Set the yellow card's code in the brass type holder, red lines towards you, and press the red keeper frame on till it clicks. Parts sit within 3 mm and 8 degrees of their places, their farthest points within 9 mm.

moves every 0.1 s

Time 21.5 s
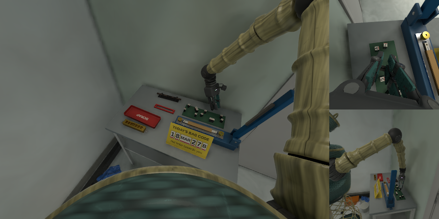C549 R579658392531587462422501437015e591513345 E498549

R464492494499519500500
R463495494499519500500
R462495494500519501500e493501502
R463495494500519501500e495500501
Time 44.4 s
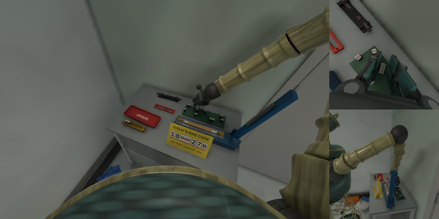C549 R554662404489586549598500521024e613512334 E498549

R502505499500501500500
R503512500
R503516500
R502516500501500500500
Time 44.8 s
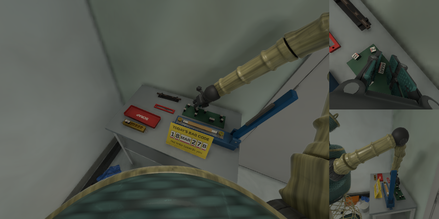C549 R555667404490587549598500520024e615516335 E498549

R500514500
R500511500
R500508500
R499504499
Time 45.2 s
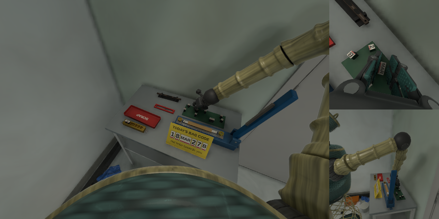C549 R556671404490586550598500520024e618522337 E498549

R499501499
hold
R500500500500500499486
hold
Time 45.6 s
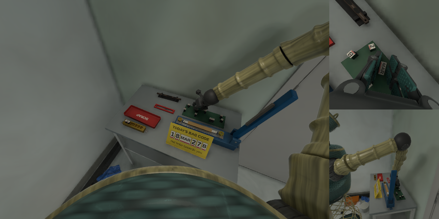C549 R555672404490586550598500520019e618523337 E498549

R499500500500500500500
hold
hold
hold
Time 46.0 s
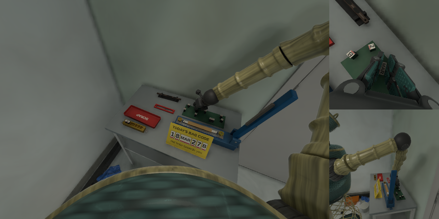C549 R555672404490586550598500520015e618523337 E498549

R499491500
R498480499
R494470498500499500500e487468490
R487465496500497500500
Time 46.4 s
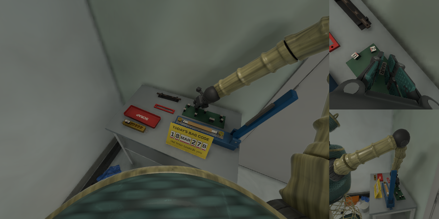C549 R555667404490586550598500520015e616516335 E498549

R471472492499493500500
R457483487499490500500
R451491486500488500500
R450494486500487500500
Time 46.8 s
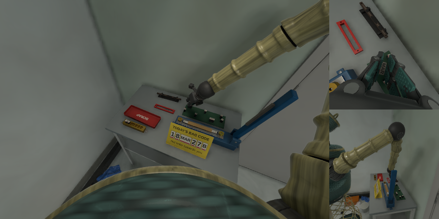C549 R539656399483586548594500533015e606506335 E498549

R450494485500487500500e472493509
R450495484500488500500e471494509
R449496484500488500500e471497510
R450499485500487501500e471499511
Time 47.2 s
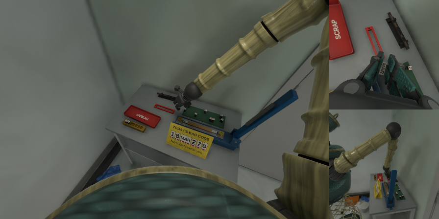C549 R520654393476586544588499548015e593504339 E498549

R450501485500487501500e470502512
R450503485500488500500
R450504485500488500500
R451504485500488501500
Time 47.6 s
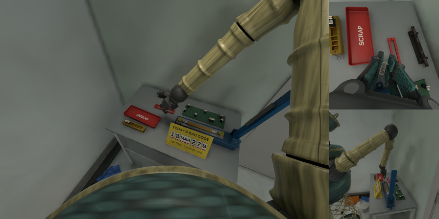C549 R495656386468587538576499565015e578505344 E498549

R451504484500487501500
R451504484500487500500
R450504485500488500500
R449504485500488500500e458502504
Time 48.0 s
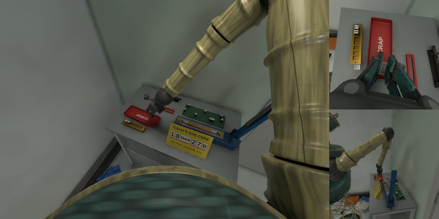C549 R474658379461586532562499578015e562507348 E498549

R450504484500487500500e457502502
R452504484500488501500e459503501
R455505485500489501500e462505501
R460507487500490500500e468508502
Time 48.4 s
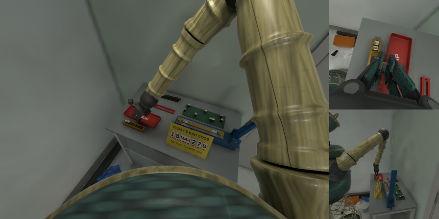C549 R453659372456586524547500588015e543508348 E498549

R471507491500492500500e477509502
R482507495500495501500e487508503
R492503497e495504502
R498501499e499501501
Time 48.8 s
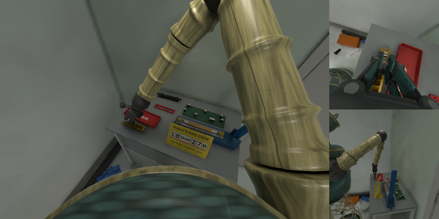C549 R444662369454586520540500592015e536511349 E498549

Re502501501
hold
hold
hold
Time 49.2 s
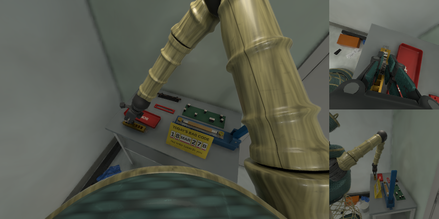C549 R444662369454586520540500592015e536511349 E498549

hold
R501499500
hold
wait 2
R500502500
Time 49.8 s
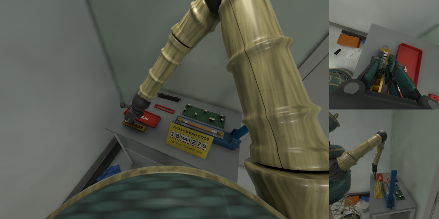C549 R444662369454586520540500592015e536511349 E498549

R501505500
R501508500
R500509500
R500509500
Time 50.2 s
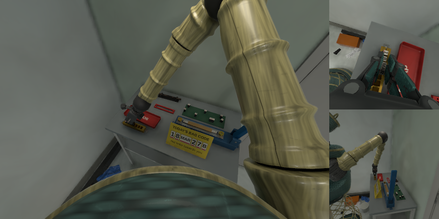C549 R444665369454586520540500592015e537514351 E498549

R500508500
R500508499
R500508500
R500506500
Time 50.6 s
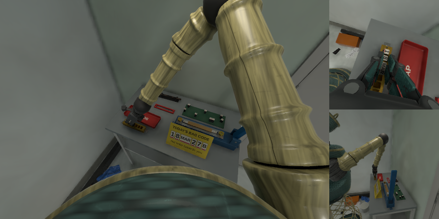C549 R444669370454586520540500592015e537518353 E498549

R500504500
R500502499
R500501500
hold
hold
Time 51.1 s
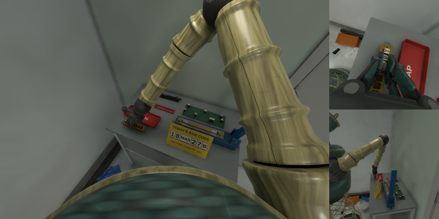C549 R444670370454586520540500591015e538520354 E498549

R500500500500499499510
R500500500500499500509
R499500499500500500500
hold
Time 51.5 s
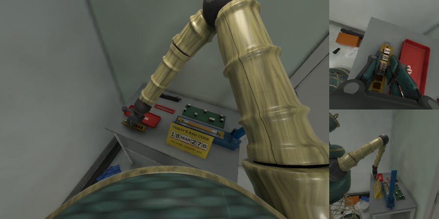C549 R444670370454586520540500592024e538519354 E498549

R500500500
hold
hold
R501490500
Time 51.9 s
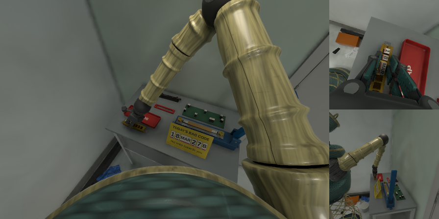C549 R444670369454586520540500592024e537519354 E498549

R503480501
R514475506500502500500
R527477512500503500500
R541484519500504500500
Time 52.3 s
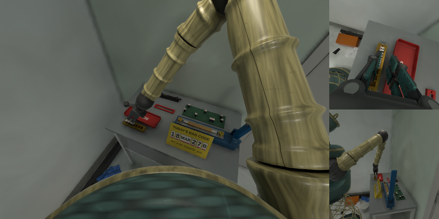C549 R451661373454586522542500591024e542510349 E498549

R548494521499504500500
R550499521499504500500
R550500522500504500500
R551500522500505500500
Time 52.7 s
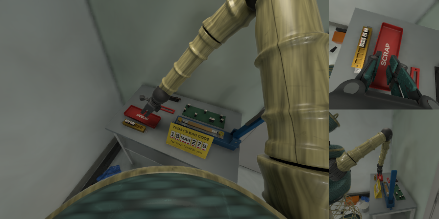C549 R472659382455586524547500588024e561508349 E498549

R551500522500505500500
R550500522500505499500
R550500522500505499500
R550499522500505499500
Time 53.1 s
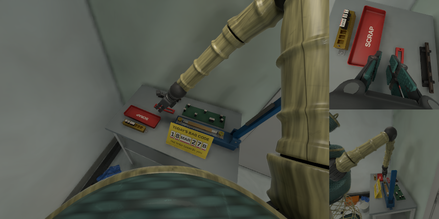C549 R494660391458586527554500584024e577508346 E498549

R551499522500504500500
R550500522500504500500
R550500522500505499500
R550500522500505499500
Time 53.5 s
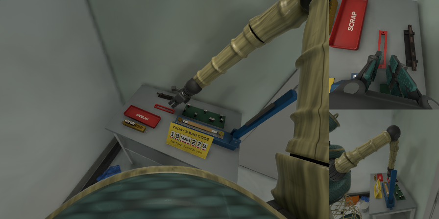C549 R516660401459587529559500581024e589507342 E498549

R549500522500505499500
R546502520500504500500
R541504519500504500500
R530507513500503499500
